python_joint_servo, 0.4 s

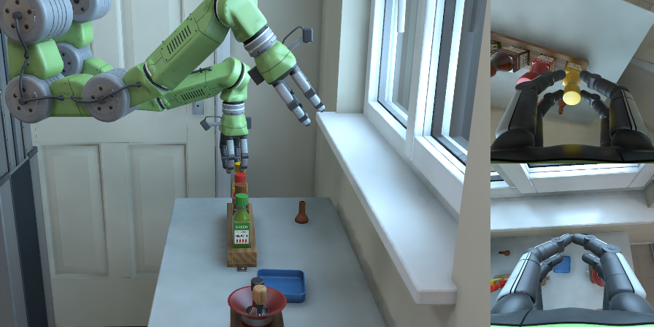R joints 14 -4 86 51 49 -119 120, 629 -300 437, 61 0 -79, 0 -100 0, 0, tips 18 -6 146, 18 7 145, -18 24 146, -18 -24 146. L joints -8 -20 67 61 53 -138 -14, 470 143 171, 0 0 -100, -28 96 0, 20, tips 18 18 146, 18 -18 147, -18 -19 147, -18 19 147. Torso joints 802. Base. Camera 504 -1449 719, 0 95 -32, 100 0 1
right.servo_j([0.252, -0.069, 1.500, 0.898, 0.854, -2.074, 2.088])
right.gripper.move(0.000)
right.move_thumb(0.018, -0.006, 0.146)
right.move_index(0.018, 0.007, 0.145)
right.move_middle(-0.018, 0.024, 0.146)
right.move_ring(-0.018, -0.024, 0.146)
left.servo_j([-0.136, -0.352, 1.172, 1.068, 0.919, -2.407, -0.238])
left.gripper.move(0.020)
left.move_thumb(0.018, 0.018, 0.146)
left.move_index(0.018, -0.018, 0.147)
left.move_middle(-0.018, -0.019, 0.147)
left.move_ring(-0.018, 0.019, 0.147)
torso.move(0.802)
base.move(0.000, 0.000, 0.000)

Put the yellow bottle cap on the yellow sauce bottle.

right.servo_j([0.251, -0.067, 1.499, 0.896, 0.854, -2.073, 2.088])
right.move_thumb(0.018, -0.004, 0.145)
right.move_index(0.018, 0.005, 0.144)
right.move_middle(-0.018, 0.023, 0.146)
left.servo_j([-0.095, -0.275, 1.022, 1.183, 0.991, -2.500, -1.130])
left.move_thumb(0.018, 0.019, 0.146)
left.move_middle(-0.018, 0.013, 0.132)
left.move_ring(-0.018, -0.012, 0.133)
